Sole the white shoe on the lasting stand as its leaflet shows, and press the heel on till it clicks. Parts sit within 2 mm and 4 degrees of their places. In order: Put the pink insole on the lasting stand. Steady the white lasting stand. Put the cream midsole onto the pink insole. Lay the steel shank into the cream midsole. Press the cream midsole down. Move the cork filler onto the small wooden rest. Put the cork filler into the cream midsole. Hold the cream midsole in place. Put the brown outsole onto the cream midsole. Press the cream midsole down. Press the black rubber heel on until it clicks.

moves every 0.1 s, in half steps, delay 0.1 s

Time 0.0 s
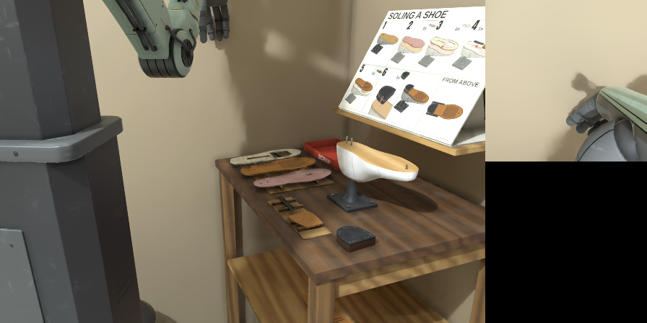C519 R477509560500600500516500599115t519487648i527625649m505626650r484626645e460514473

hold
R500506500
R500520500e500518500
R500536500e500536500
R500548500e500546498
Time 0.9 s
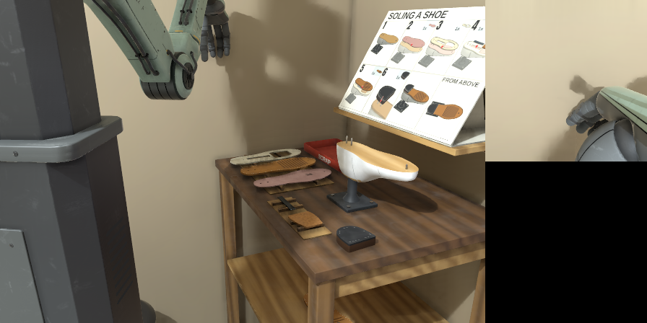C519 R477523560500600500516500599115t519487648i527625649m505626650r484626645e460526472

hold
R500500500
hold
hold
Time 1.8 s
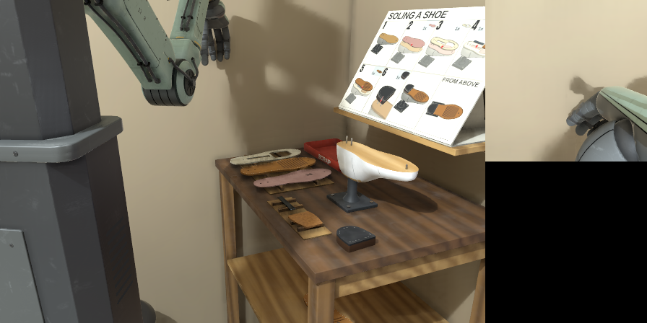C519 R477525560500600500516500599114t519487648i526625649m505615650r484620646e460530473

Rm502450447r502438444
Rm502480463r504469443
Rm501496485r501494467
Rm500499493
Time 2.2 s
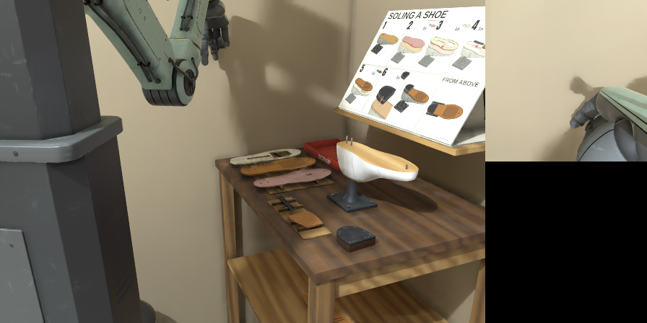C519 R477525560500600500516500599083t520487647i520625648m508553596r486549586e460530473

Rm500500495
hold
R502502498t500503501i500491502
R507508494502498498500t500506501i500487502
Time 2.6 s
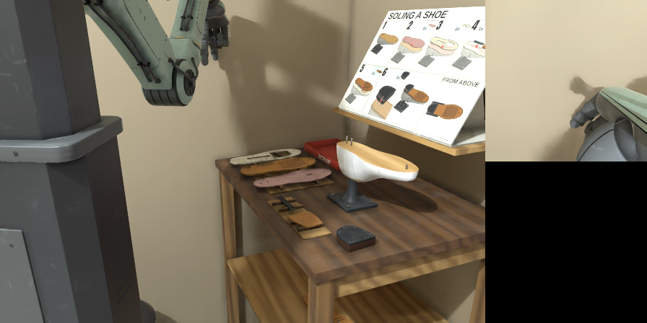C519 R477525560500600500516500599082t520487648i520625648m508552590r486549580e460530473

R514518491503496493500t500509501i500486501
R525532484504494489500t500510500i500489500
R536544476505490485500t500510500i500496500
R548558469505488478500t500510500i500496500
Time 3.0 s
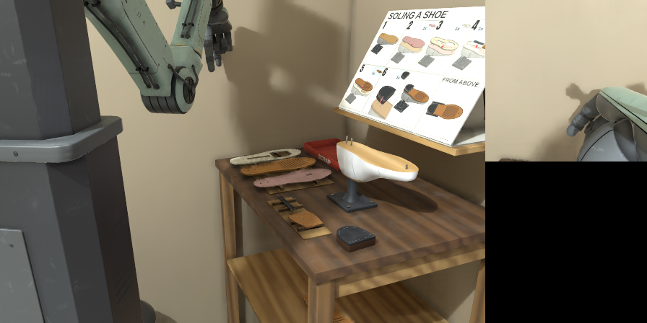C519 R481530558506600502512497599062t520499649i520607650m508552590r486549580e460533469

R555568463507486476500t500503500i500495500m500500499
R557572461507486474500t500514501i501482500m500500497r500500497
R557570463505486474500t500501500i499500500m500500499r500500499
R557570463504486472500t500501500i499505500m500500501r500500501
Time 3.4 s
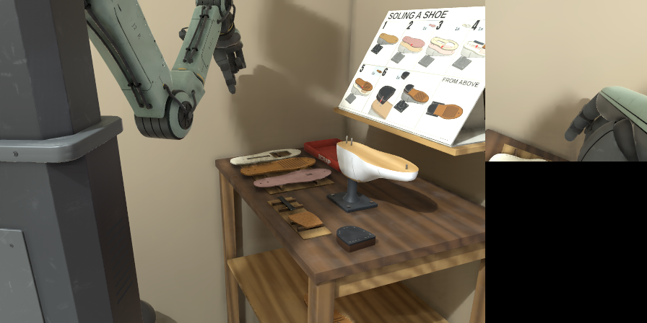C519 R494544550524597509500491600044t520510649i520595650m508552588r486549578e460543455

R557572463504486472500
R557574463504486472500r500500501
R557574461502486473500
R557574461502488473500
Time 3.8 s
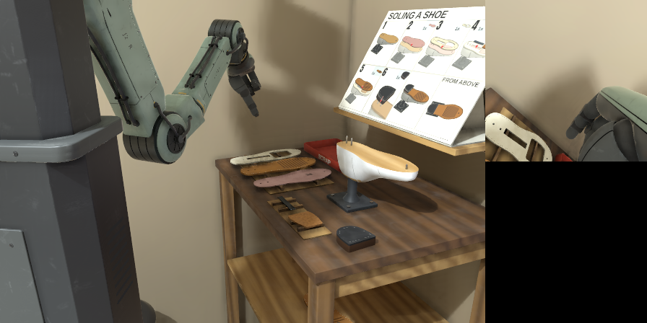C519 R508560542542590515487490599051t520508649i519604650m508552590r486549580e458551439

R559572462502488471500
R557574463500488471500
R557574463500488471500
R556574465500488473500
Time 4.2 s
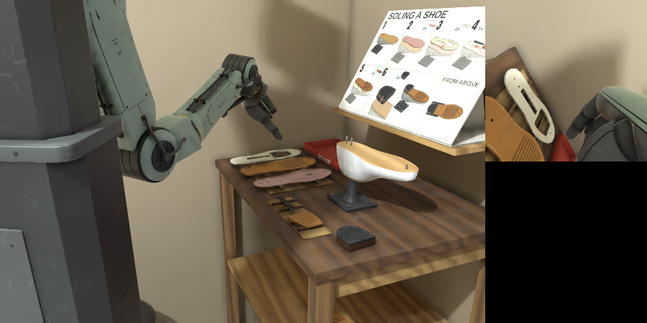C519 R522576534558579520476493597051t520508649i519604650m508552590r486549580e454555427

R554574466500490473500
R548572469499492476500
R538564475500494482500
R521550485499496488500
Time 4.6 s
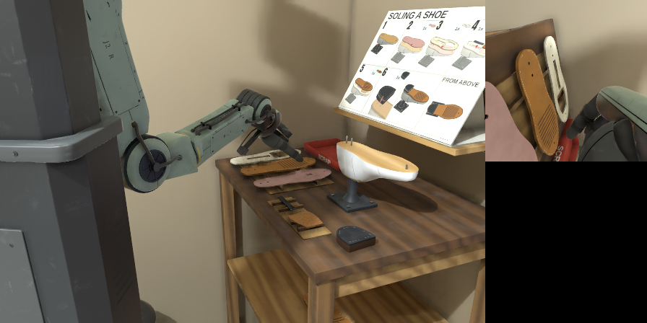C519 R534591527570567525468499595051t520508649i519604650m508552590r486549580e452556420

R511532494
R504514499500500498500
hold
hold
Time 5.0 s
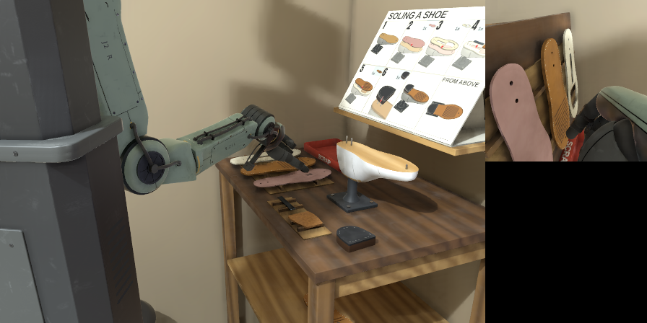C519 R536597526572565525467500594051t520508649i519604650m508552590r486549580e452556419

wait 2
R494506499
R487516497
R481528496500500498500
R479534496
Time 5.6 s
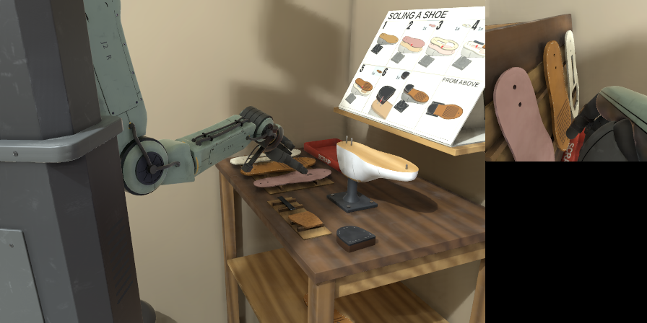C519 R535599526572565525467500594051t520508649i519604650m508552590r486549580e451557418

R485534497
R496530499
R500524500
R502516500
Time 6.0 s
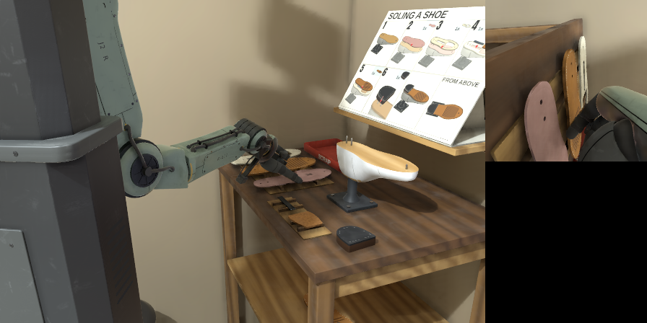C519 R532606525573564525467500594051t520508649i519604650m508552590r486549580e449557417

R500508498
hold
hold
hold
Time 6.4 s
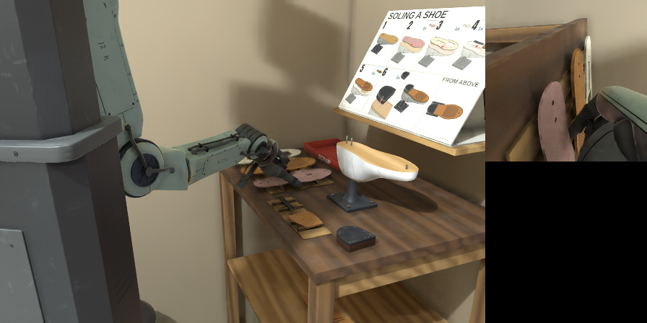C519 R532608525573564525467500594051t519508649i519604650m508552590r486549580e450557417

Ri500499500
Rt500503500i500496500
hold
Rt500503500i500496500
Rt500503500i500496500
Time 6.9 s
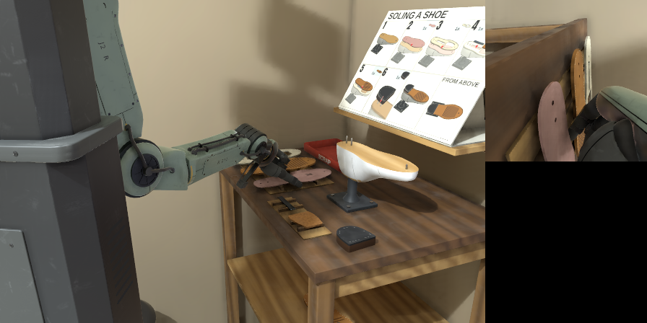C519 R532608525573564525467500594047t519510649i519601650m508552590r486549580e450557417

Rt500503500i500496500
Rt500503500i500500499
Rt501504500i501495500m500500499r500500499
Rt501510499i501489499m500500496r500500496
Rt501515499i501484499
Rm500500496r500500496
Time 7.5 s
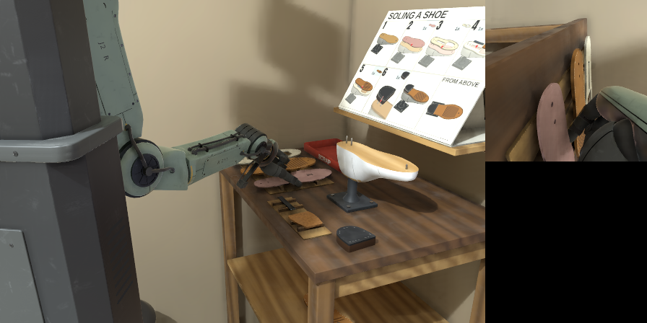C519 R532608525573564525467500594043t519512649i520597650m508553587r486549577e450557417

Rt501517498i502483498m500500496r500500497
Rm500500496r500500497
Rm500500496r500501497
Rm500500496r500501497
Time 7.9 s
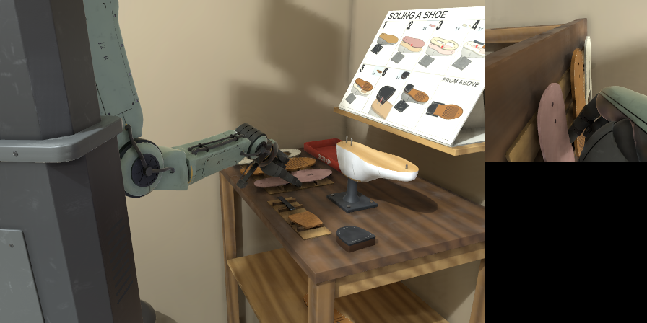C519 R532608525573564525467500594042t519513649i520596650m508553582r486549573e450557417

hold
Rm500500497r500501497
R500496500
R500488500m500501498r500501497
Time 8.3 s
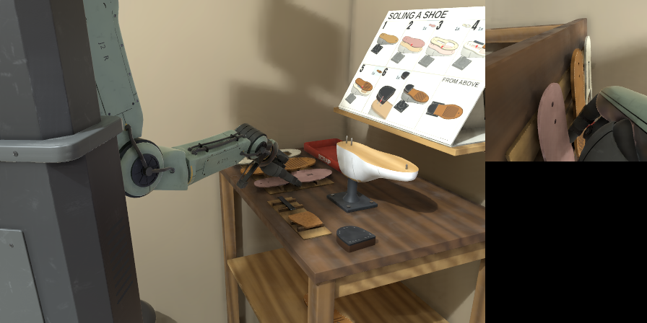C519 R532608525573564525467500594042t519513648i520596650m508553578r486550570e450557417

R497478497500502502500
R488464490501508506500
R480450484502514508500
R470438476503520512500
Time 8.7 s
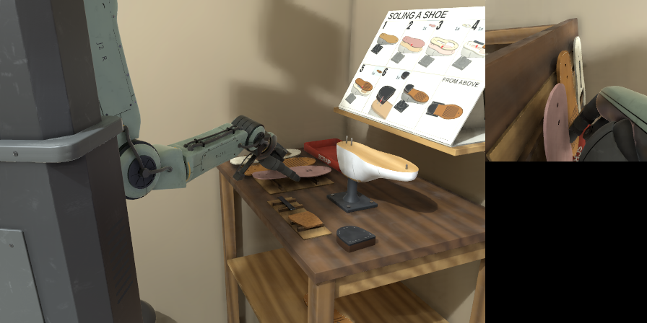C519 R530602523572566523471499596042t519513648i520596650m508554576r486551567e448557415

R460428468501526516500
R455426461500532516500
R455430461501534514500
R456436460501536514500
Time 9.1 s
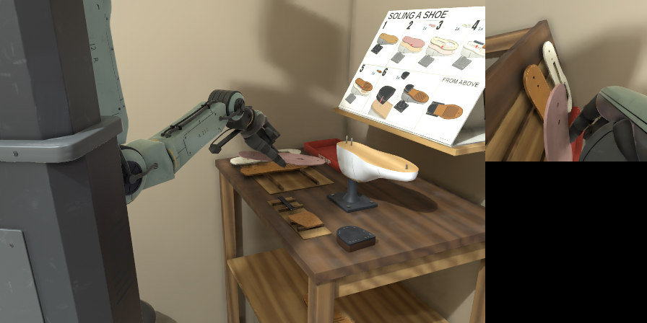C519 R521587515567574509491495600042t519513648i520596650m508554576r486551567e443558410

R462438459499538515500
R477444460496538511500
R490452463496538509500
R502458465496538509500
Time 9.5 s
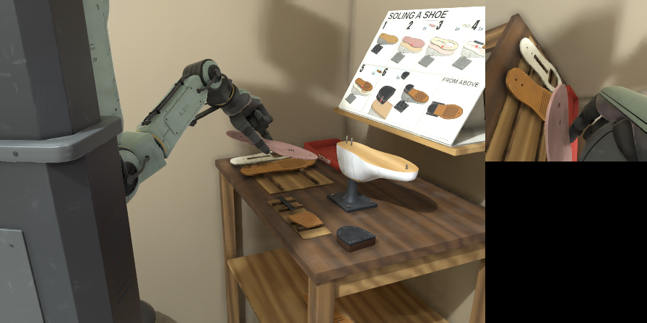C519 R514574506560579492519496598042t519513648i520596650m508554576r486551567e442558408

R515462464495538507500
R529468463495538503500
R539472463492538502500
R550476465492538500500
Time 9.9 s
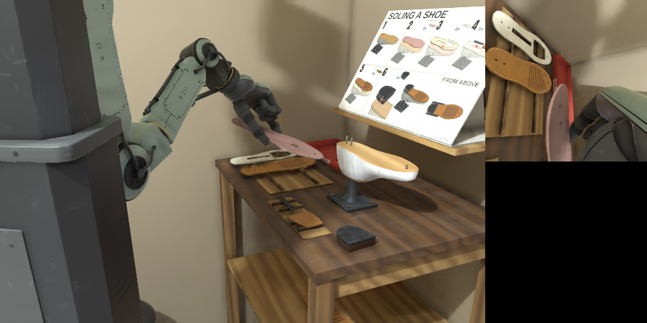C519 R518567496552581474546499589042t519513648i520596650m508554576r486551567e444558413

R558482467492538500500
R568486466489538498500
R579488466489538494500
R585492467488536492500
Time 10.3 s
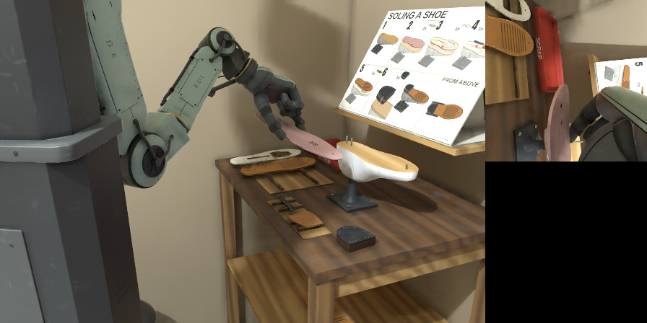C519 R531562488542579455570504572042t519513648i520596650m508554576r486551567e450556423

R589494466488536492500
R591494466488536490500
R592496470485534489500
R592498473485530487500
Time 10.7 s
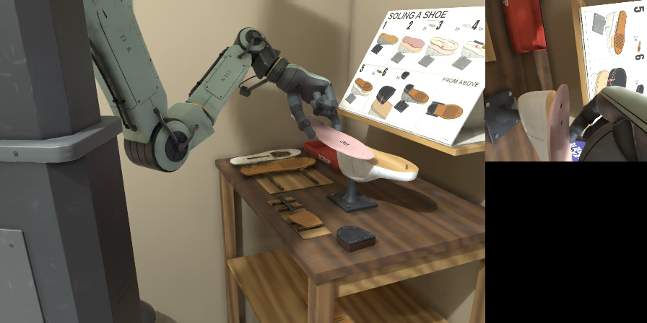C519 R550561480531572439587504549042t519513648i520596650m508554576r486551567e460552433

R591498478487526487500
R575500486492518490500
R552502495494508493500
R527502500
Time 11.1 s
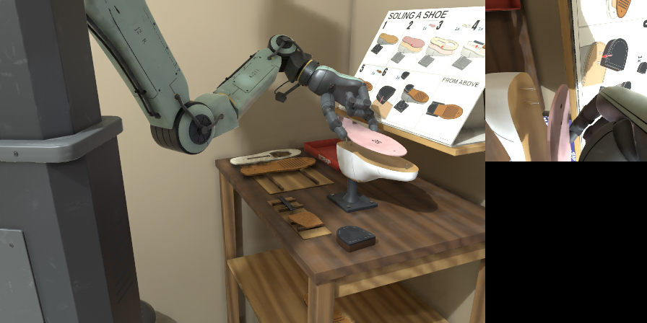C519 R567561475524565428595501533042t519513648i520596650m508554576r486551567e471546441

hold
hold
R502504502
R507508503498500498500
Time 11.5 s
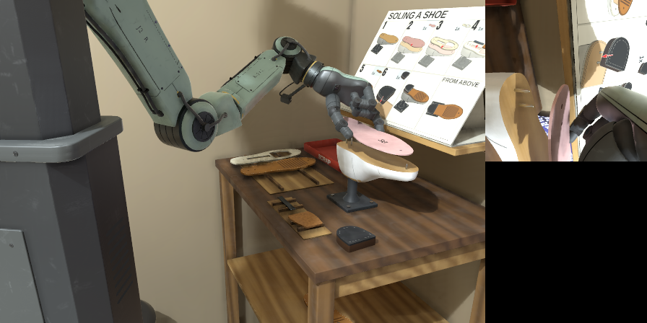C519 R569561475525564427594500533042t519513648i520596650m508554576r486551567e473545442

R509512504496500499500
R511518506495498497500
R514522507493498497500
R514526507493498497500
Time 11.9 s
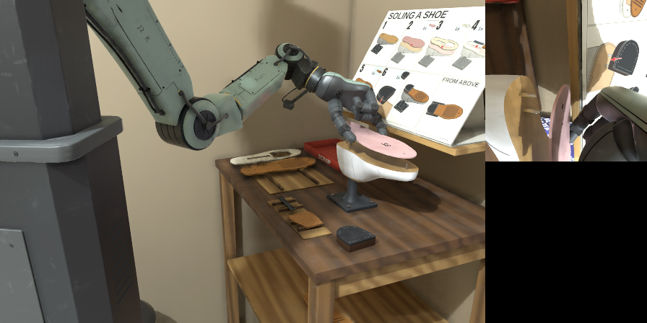C519 R571564476527561426594500533042t519513648i520596650m508554576r486551567e473545443

R510528506
R505530503498498498500
R500528502
R498526500496500499500
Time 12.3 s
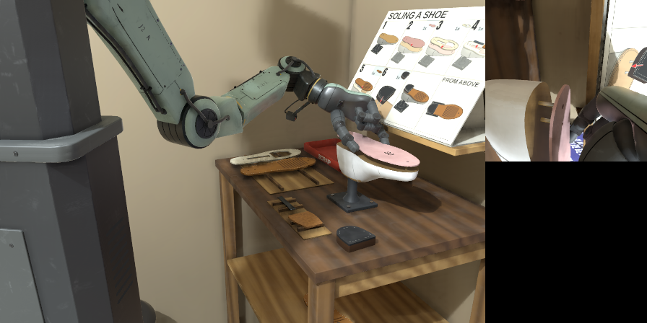C519 R573570477528558424594500534042t519513648i520596650m508554576r486551567e474544444

R498520500
R500512500498500498500
R500506500
hold
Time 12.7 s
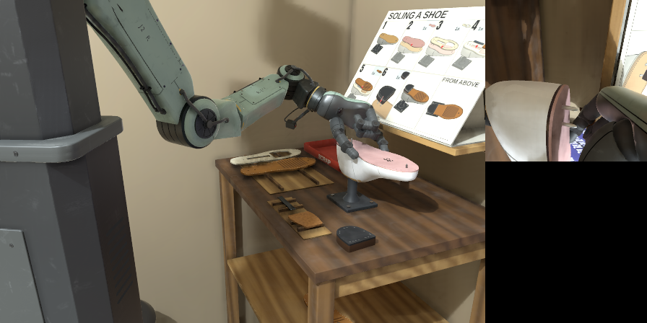C519 R573574477528556422594500534042t519513648i520596650m508554576r486551567e474544444

hold
Rt501508500i500492500
Rt501500500i500499500
Rt500499500i500501500
hold
Rt500499500
Ri500501500
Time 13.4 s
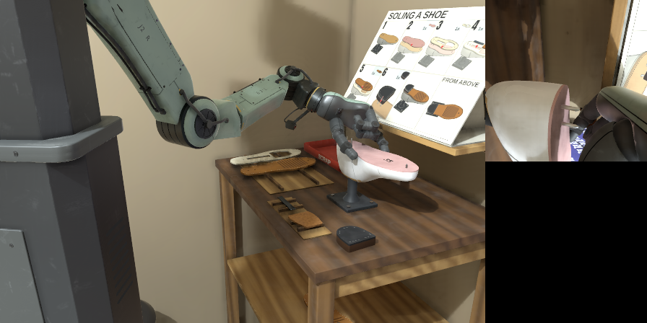C519 R573574477528556422594500534046t519511648i519598650m508554576r486551567e473544444

Rt500496500i500505500m500500501r500500501
Ri500507500m500499506r500498506
Rt500498500i500504500m500500507r500497508
Rm500500507r500498508
Rm500500507r500500506
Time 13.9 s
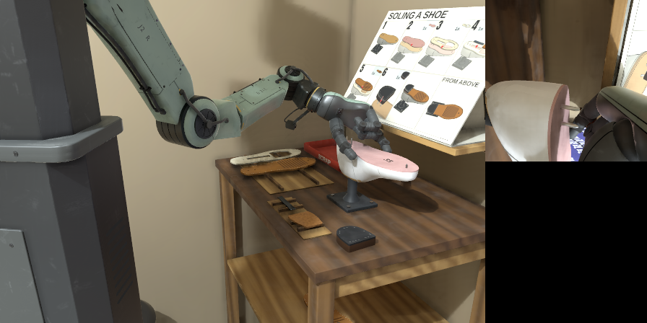C519 R573574477528556422594500534051t519508648i519604650m508553583r486548574e473544444

hold
Rm500500504r500500502
hold
Rr500500501
R498492502500498500500t500497500i500503500
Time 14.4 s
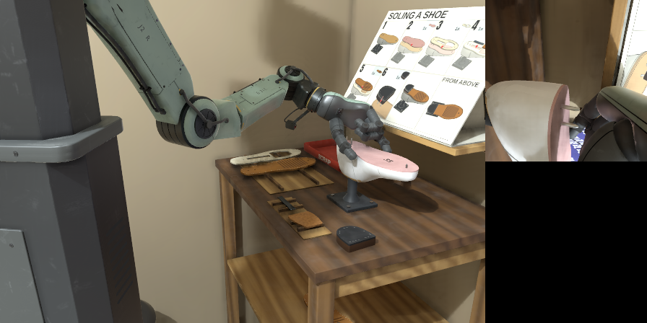C519 R573574477528556422594500534051t519508648i519604650m508553590r486548579e473544444

R495480507500496502500t500496500i500505500
R486474521503492505500i500504500
R474470541508486508500
R463472557511478512500
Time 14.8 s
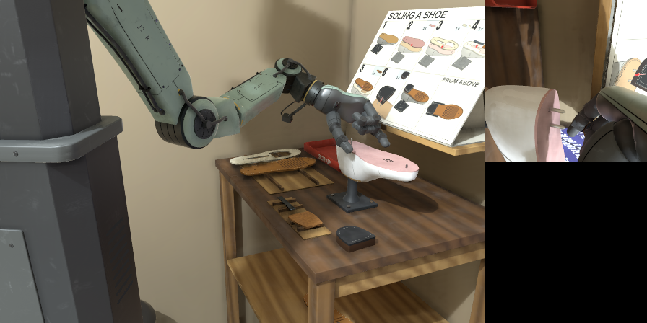C519 R571570481530559425592501538057t519505648i519608650m508553590r486549580e473545444

R458478569513474513500
R453486574513470513500
R453492574511468514500
R453496574511468512500
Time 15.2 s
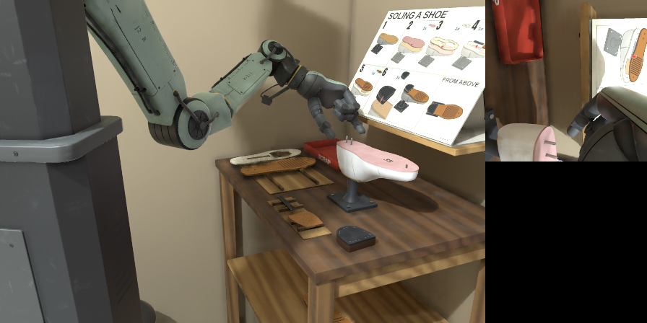C519 R562566497539568438582506557057t519504648i519608650m508553590r486549580e469545445

R453498574512468510500
R453504574510466510500
R455506573510466508500
R454512572510466506500
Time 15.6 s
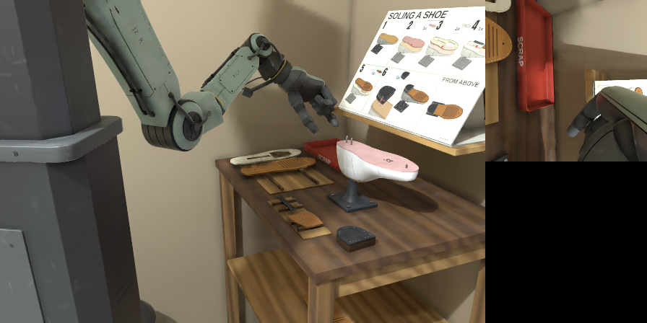C519 R552566514547575454564506576057t519504648i519608650m508553590r486549580e466546446

R456516569509464504500
R456520569509464502500
R456524569506464501500
R456528569506464499500
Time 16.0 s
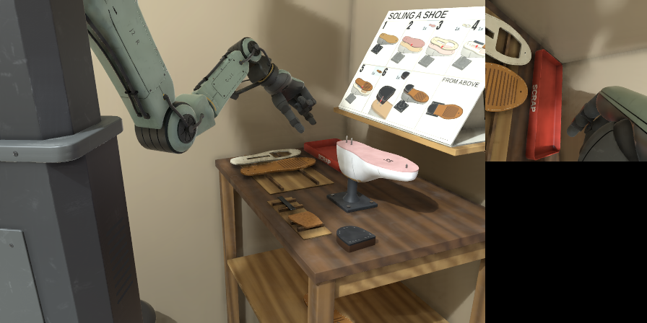C519 R542570530555579472542503591057t519504648i519608650m508553590r486549580e462547445

R458532569505464497500
R458536569505464497500
R457540567505464495500
R457542567504462491500
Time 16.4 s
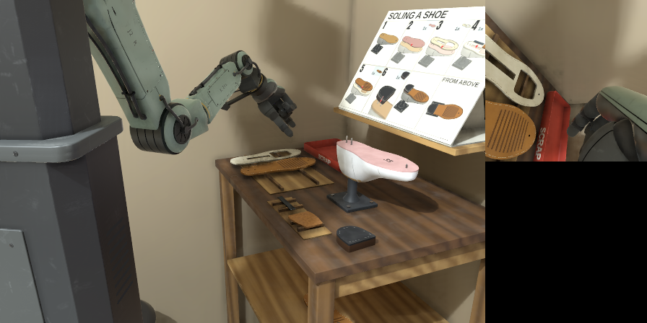C519 R533576546562578490516499599057t519504648i519608650m508553590r486549580e460548445

R457546567504464489500
R457548565504464489500
R457550565503464487500
R461550564501468485500
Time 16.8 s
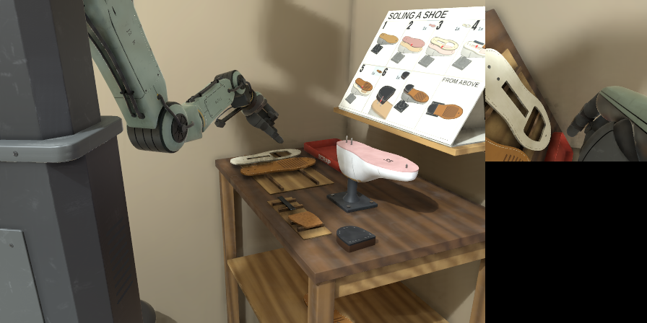C519 R523586561569572509489498599057t519504648i519608650m508553590r486549580e458548447

R464552559501470485500
R470550548502476489500
R482542529501484494500
R491530514501490496500
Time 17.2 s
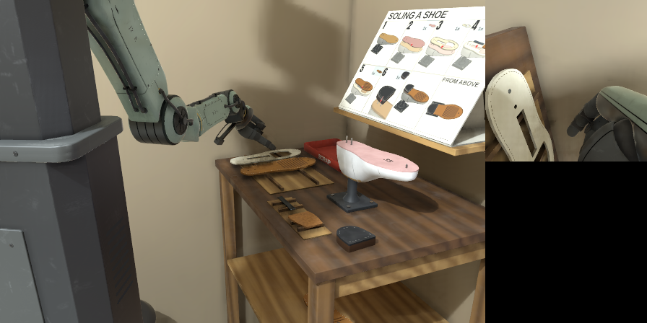C519 R516596574572565523470500595057t519504648i519608650m508553590r486549580e458545452

R497514505
hold
hold
hold
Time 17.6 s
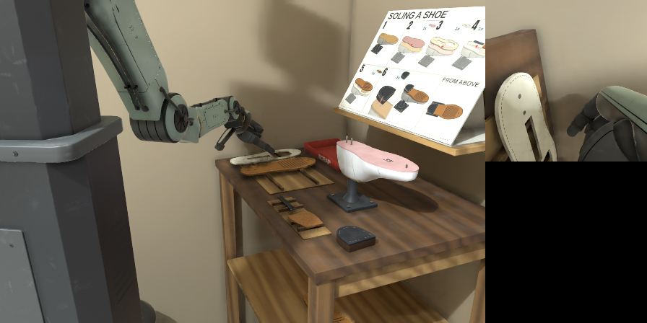C519 R515599575573564525467500594057t519504648i519608650m508553590r486549580e458544453

R500514500
R500526500
R500534502498500500500
R500536502
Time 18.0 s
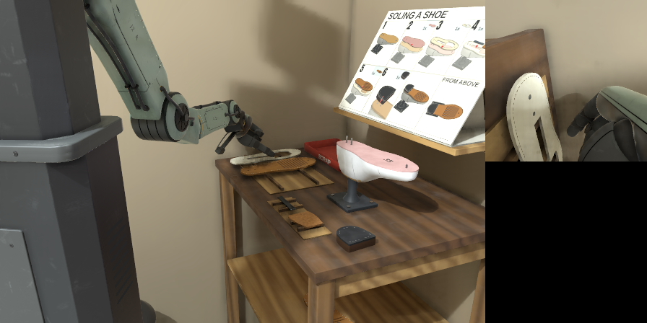C519 R516602575573564525467500594057t519504648i519608650m508553590r486549580e458544454

R498530500
R498520498
R500510500
R500502500
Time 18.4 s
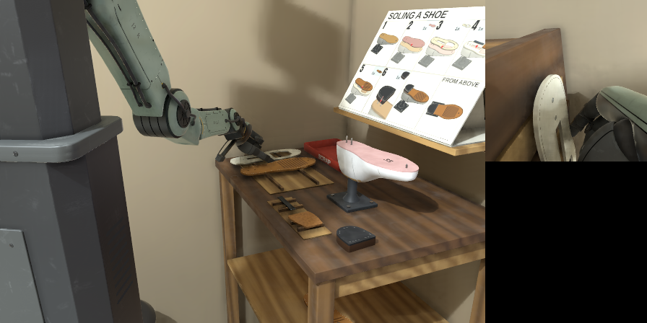C519 R515608575573564525467501594057t519504648i519608650m508553590r486549580e459543456

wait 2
Rt500503500i500498500
Rt500506500i500495500
Ri500495500
Rt501505500i501495500
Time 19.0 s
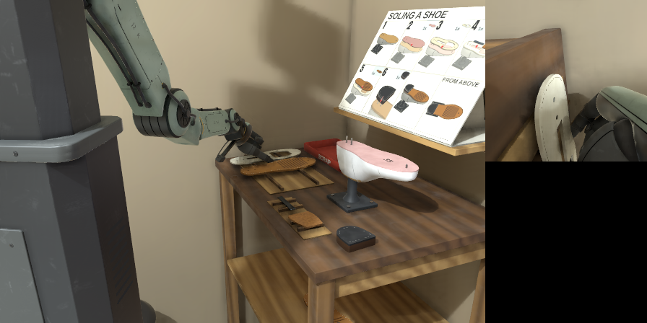C519 R515608575572564525467500594052t519508648i519605650m508553590r486549580e459543456

hold
Rt501512500i501488500m500499497r500500497
Rt501520499i501480499m500499496r500500496
Rt502522499i502479499
Rt502523498i502478499m500500496r500500497
Ri502478499m500500496r500500497
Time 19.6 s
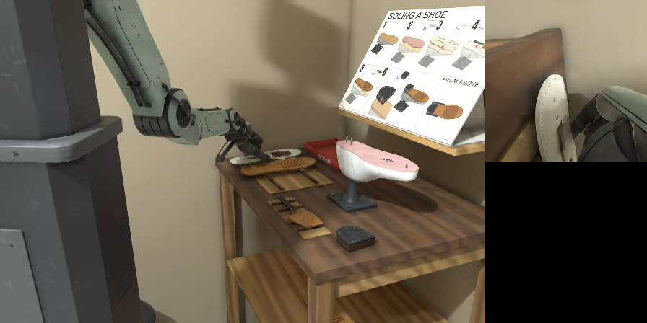C519 R515608575573564525467500594048t519510649i519603650m508552586r486549576e459543456

Rm500500496r500500497
Rm500500496r500501497
Ri502477498m500500496r500501497
hold
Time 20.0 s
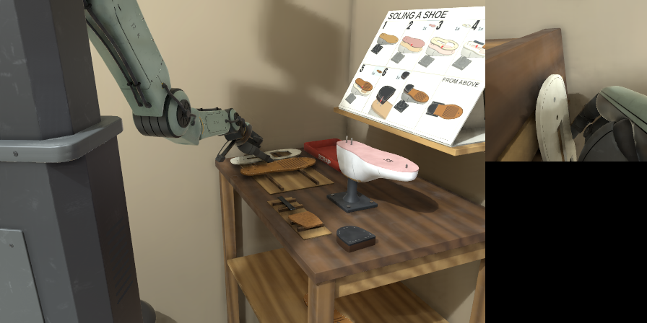C519 R515608575573564525467500594048t519510649i519603650m508552580r486549572e459543456

Rm500501497r500501497
R500498500
R502490498500502502500
R503480495m500501499r500501499
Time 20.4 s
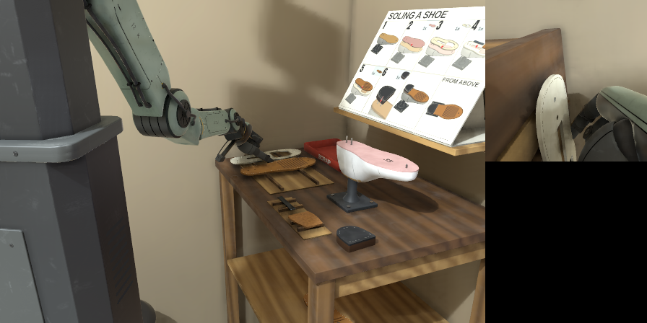C519 R515608575572564525467501595049t519510649i519603650m508553577r486550569e459543456

R506464490501506504500
R510452479501510506500
R517436466502516510500
R525424454501522514500
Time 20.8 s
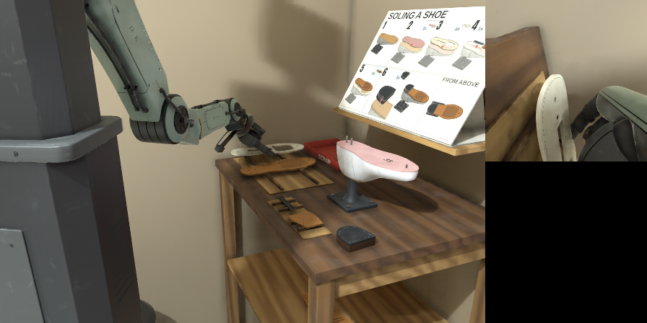C519 R517599571571567521473499596049t520510649i519603650m508554576r486551568e458545452

R529418446501528514500
R532418442501532514500
R532420440499532515500
R533420437499534513500
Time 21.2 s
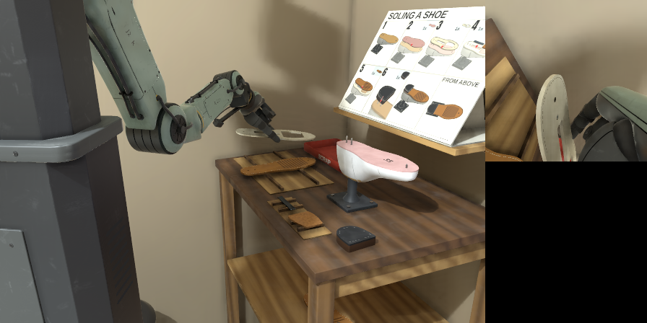C519 R523582559566575508493495600049t520510649i519603650m508554576r486551568e457548446

R533422437498536511500
R533424437496536509500t500523498
R535428435496538509500
R536434433495538507500
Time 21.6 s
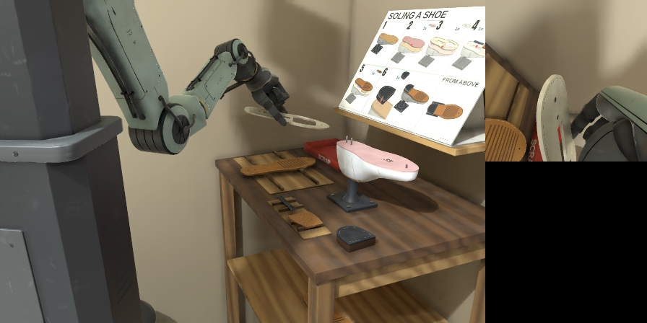C519 R530566544559580492519496598049t519510649i519603650m508554576r486551568e459548445

R538442432495538505500
R538448430495538503500
R537458428492538502500
R539466426492538502500
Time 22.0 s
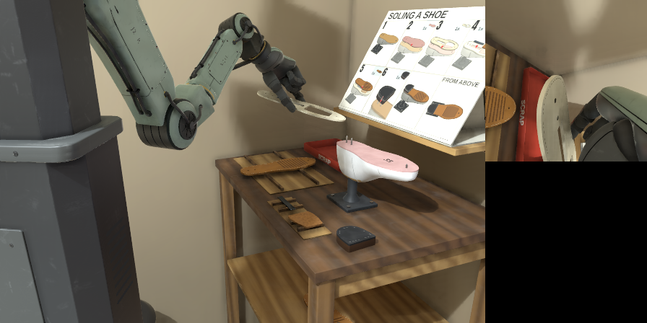C519 R537554528551582474545500589049t519510649i519603650m508554576r486551568e462546447

R540476423492538500500
R542486421491538496500
R542500421489536494500
R543512417489536494500
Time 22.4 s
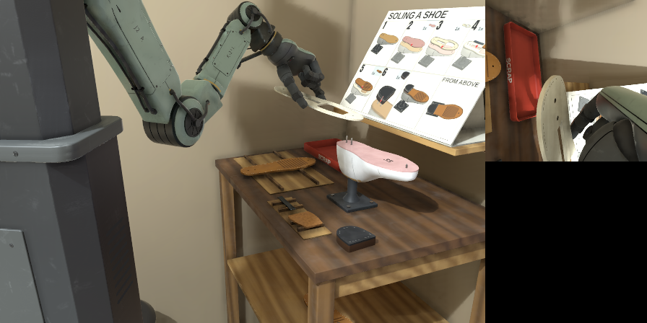C519 R546549510542580457568503573049t519510649i519603650m508554576r486551568e466545448

R545524414488536492500
R547532414488534490500
R549538414487534488500
R549538417487532488500
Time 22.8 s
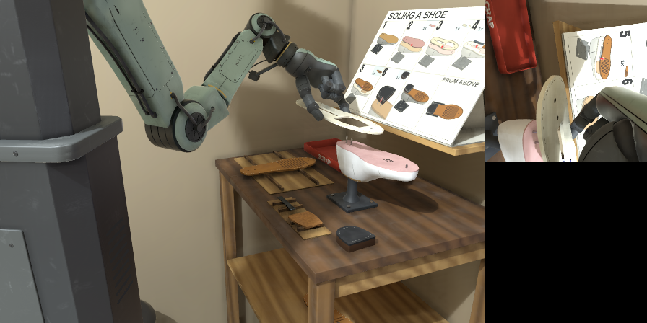C519 R555555491533574441585504553049t519510649i519603650m508554576r486551568e468546444

R552538427487528488500
R554534439487524488500
R547526461490516492500
R537516482495508495500
